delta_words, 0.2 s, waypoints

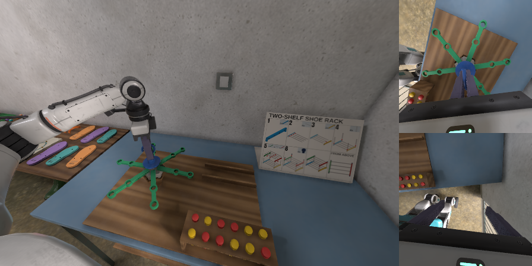R 393 232 -16, 0 100 0, 90 0 -44, 128. L -196 364 392, 0 100 0, -29 0 96, 7. Base. Camera 552, 0 55 84, 100 0 0

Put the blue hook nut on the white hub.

R right 0 L down 3 close 7 B500500500
